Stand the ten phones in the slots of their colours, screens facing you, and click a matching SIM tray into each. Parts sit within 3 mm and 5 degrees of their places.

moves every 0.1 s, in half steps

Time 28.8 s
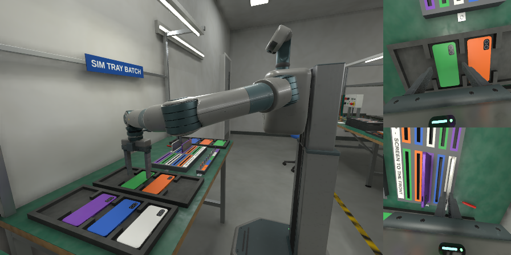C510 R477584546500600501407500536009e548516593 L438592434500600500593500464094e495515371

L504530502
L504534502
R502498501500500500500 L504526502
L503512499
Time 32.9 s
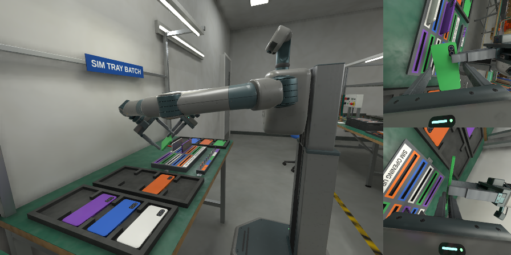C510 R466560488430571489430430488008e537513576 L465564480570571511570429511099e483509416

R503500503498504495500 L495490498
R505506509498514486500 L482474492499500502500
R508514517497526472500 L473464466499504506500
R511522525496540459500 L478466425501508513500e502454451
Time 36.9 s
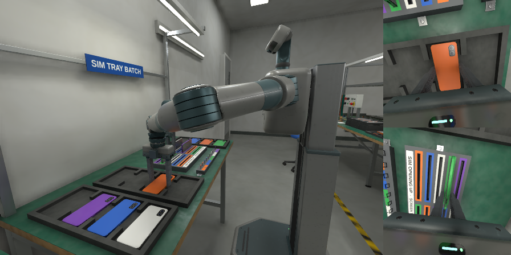C510 R468582499500600500407500536021e531519556 L464596424500600500593500464074e506508353

R522426486501484518500 L511428520499494488500
R543416471503472534500 L519414541497488477500
R562410458505460548500 L532416571495480461500e445474574
R574410447505454557500 L541424595495474447500
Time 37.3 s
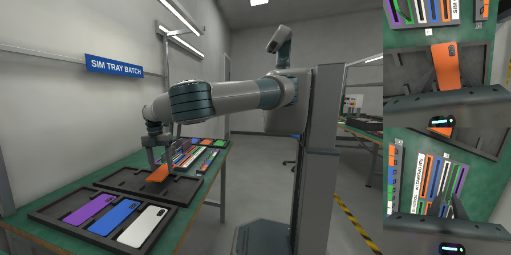C510 R474569494481598501404482521030e532513563 L467584431514599499595486471074e502505357

R580408442506448562500 L549434611493470438500
R580408437506448562500 L550436618492468433500
R573416443504452554500 L553438622493466431500
R562430453502462545500 L552436624493466431500e451518627
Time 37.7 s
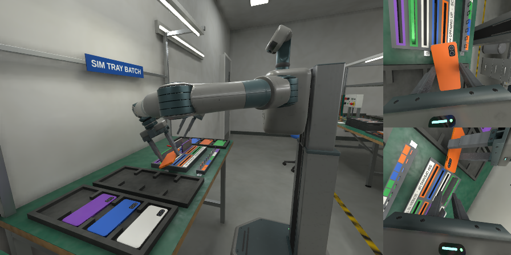C510 R484557485453588496412453497030e534507570 L474576446545590500589456487074e491505376

R544454469502474529500 L551436623495466432500e459524622
R525474483 L547434621494466434500e465528620
L540440607495470443500e476528599
L534452587495476452500e484526580
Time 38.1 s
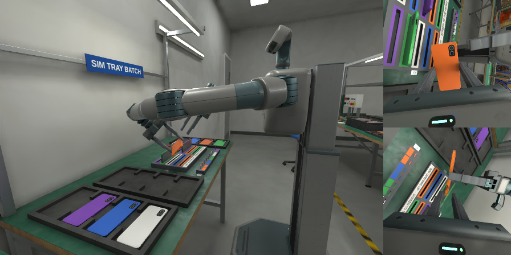C510 R489552481443582491419442487030e534504571 L482565467575565509565424505074e486508394

L523466556497484468500
L515480531
hold
hold
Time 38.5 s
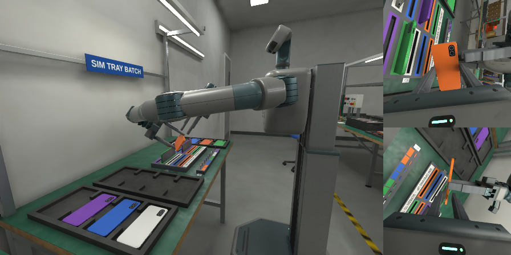C510 R490551481443582491419443487030e534504571 L484562472581557513557418509074e485510400

hold
R487520499
R473538497
R471544496
R477532497
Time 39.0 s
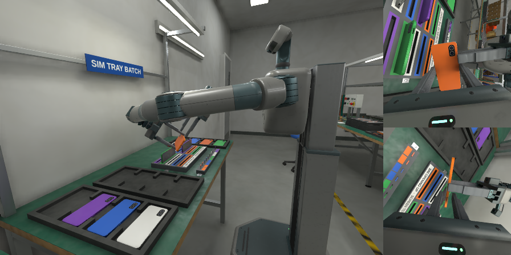C510 R487555481444582491419443487030e534507570 L484562473581557513557418509074e485510400

R489516500
R498506499500500500470
hold
hold
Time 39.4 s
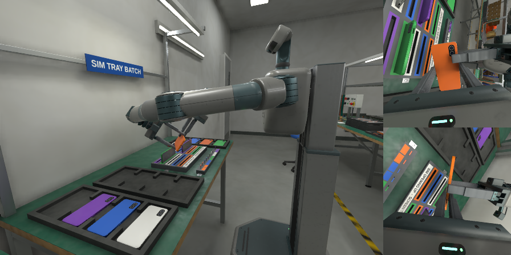C510 R485558480444582491419443487010e534509570 L484562473581557513557418509074e485510400

hold
L504498502500500500525
hold
hold
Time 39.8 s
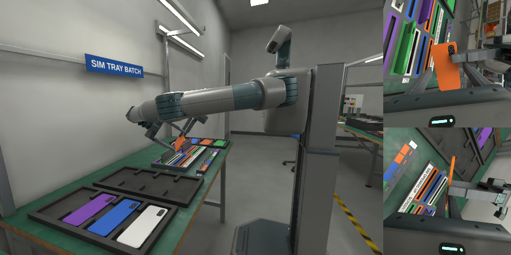C510 R485559480444582491419443487008e534509570 L484562473581557513556418509099e485510400

hold
R503498503498500499500 L500496500
R508502506498508495500 L484484493
R515510511498520486500 L469472480500502504500
R523522517496534474500 L468470440502506514500
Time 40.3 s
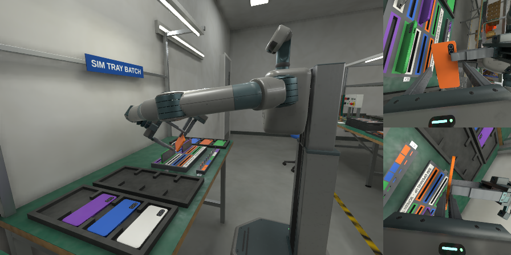C510 R485559481446584493417445490008e534509569 L482561472581557513557418509099e484509401

R530530522496546465500 L478478396503512523500
R538534523495554461500 L489490357503516532500e526460387
R542536523496558459500 L492502339504518537484
R543546526497554462500e495514481 L489516336504520541500
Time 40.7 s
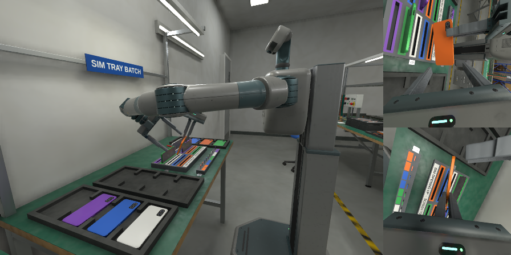C510 R489564484461592502409461512008e532513565 L478559456574567509567426504099e488504385

R543554528497544466500e500506496 L483528340503520543500
R529558524498530475500 L478542342503522543500
R517558516497516483500 L474550342502522545500
R505550509 L471552343502522545500
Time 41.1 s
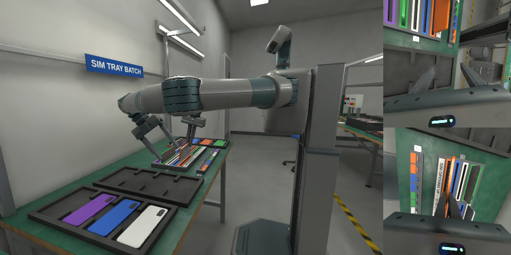C510 R495574488480598508408479534008e533515564 L475565427555584503584446493083e497501364

R503540503 L469552342504522545500
R504526502498500499500 L471552343504522545500
R506512501499500497500 L471550343504522545500e595502393
R507502499496500494500 L470550345502522545500e598498401
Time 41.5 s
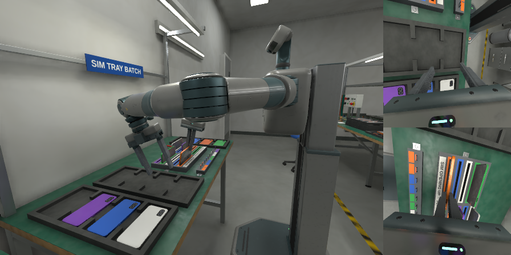C510 R495579488482598507408481535008e533518564 L469574402533595501593468481083e511502345

R508502497495500487500 L470550345502520545500
R503500499491500481500 L469548348503520543500
R497500501489500475500 L471546354503520543500
R495504502490500478500 L477544378504518537500
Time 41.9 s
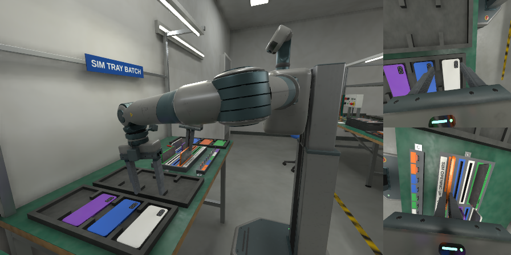C510 R495580488489599505407488536008e533518564 L464581380513599500595488471083e528502331

R494512504492500483500 L484544408502514529500
R496520505494500489500 L492546444
R497524503495500491500 L495544472
R499518502 L498532490
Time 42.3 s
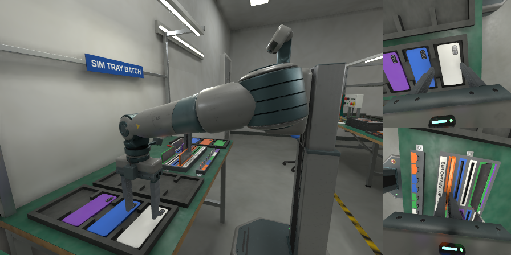C510 R494582489498600501407498536008e534521564 L461589366498600502593503464083e537503326

L501518498
hold
hold
R502500501
